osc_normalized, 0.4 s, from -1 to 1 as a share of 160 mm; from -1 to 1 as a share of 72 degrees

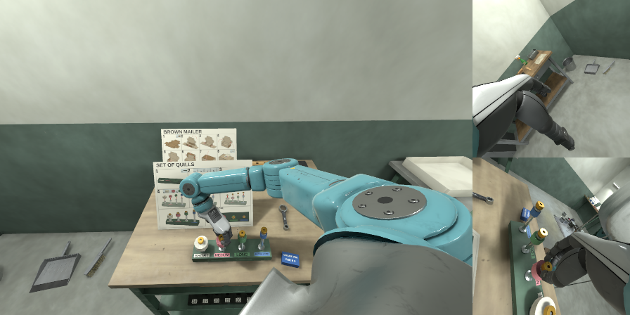R 364 -269 939, 0 1 -100, -100 0 0, 18, tips 15 31 124, 24 64 125, 6 64 125. L 330 461 1231, 1 0 -100, -87 -50 -1, 96, tips 15 12 123, 21 -106 124, 4 -106 125. Base. Head -46 36. Camera 87 -63 1542, 56 -58 -59, -72 -70 0

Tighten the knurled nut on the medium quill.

[0.002, -0.002, 0.003, -0.001, 0.000, 0.481, 0.64, 0.000, 0.000, 0.000, 0.000, 0.000, 0.000, 0.000, 0.000, 0.000, 0.000, 0.000, 0.000, 0.000, 0.000, 0.000, -1.00, 0.000, 0.000, 0.000, 0.000, 0.000, 0.000, 0.000, 0.000, 0.000, 0.000, 0.000, 0.000, 0.000, 0.000]
